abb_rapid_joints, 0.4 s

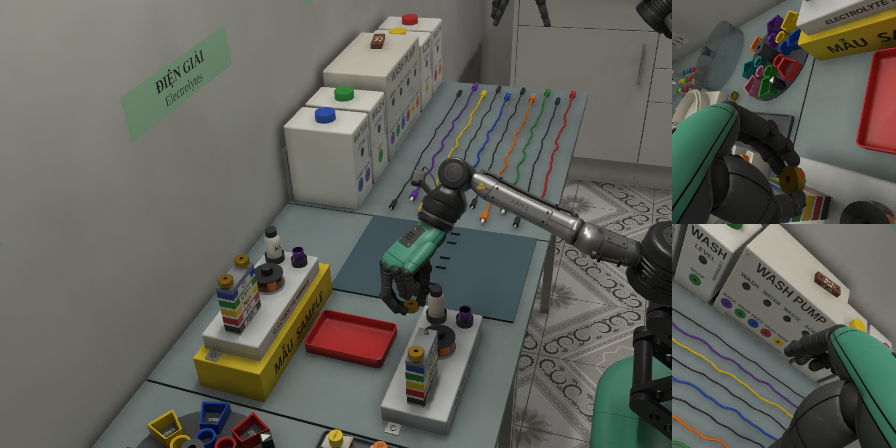R joints 130 62 -75 96 -94 98 -147, 518 -297 339, 0 0 -100, 100 0 0, 96, tips 15 -12 123, 21 106 124, 4 106 125, -13 107 122, -28 104 102. L joints 112 72 -84 83 55 -91 47, 558 545 159, -15 16 -98, -72 -70 0, 19, tips 15 -28 124, 24 -62 125, 7 -63 125, -10 -42 58, -22 -41 53. Torso joints 181. Base. Camera 292 1412 929, 34 -76 -56, -93 -35 -8
T_ROB_R: MoveAbsJ [129.8,61.7,-74.6,95.6,-93.5,97.9,-146.9], vmax, fine, tool0;
T_ROB_R: g_MoveTo 96.0;
T_ROB_R: Set_thumb [15.0,-12.0,123.1];
T_ROB_R: Set_index [21.1,105.6,124.2];
T_ROB_R: Set_middle [4.0,106.3,125.3];
T_ROB_R: Set_ring [-12.5,106.7,121.6];
T_ROB_R: Set_little [-28.1,104.4,102.2];
T_ROB_L: MoveAbsJ [111.5,71.7,-84.4,83.3,54.6,-90.9,46.7], vmax, fine, tool0;
T_ROB_L: g_MoveTo 19.4;
T_ROB_L: Set_thumb [14.8,-27.7,124.4];
T_ROB_L: Set_index [23.9,-61.6,125.4];
T_ROB_L: Set_middle [6.8,-62.6,125.3];
T_ROB_L: Set_ring [-9.9,-42.1,57.6];
T_ROB_L: Set_little [-21.8,-40.8,52.8];
Set_torso [181.0];
Set_base [0.0,0.0,0.0];

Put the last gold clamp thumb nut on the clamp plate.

T_ROB_L: MoveAbsJ [112.0,73.4,-83.6,81.0,51.4,-98.4,53.2], vmax, fine, tool0;
T_ROB_L: g_MoveTo 4.4;
T_ROB_L: Set_thumb [15.4,-35.8,122.4];
T_ROB_L: Set_index [23.2,-57.5,124.3];
T_ROB_L: Set_middle [6.3,-58.0,124.0];
T_ROB_L: Set_ring [-10.0,-43.2,56.3];
T_ROB_L: Set_little [-21.8,-41.9,51.8];
Set_base [0.0,-0.1,0.0];
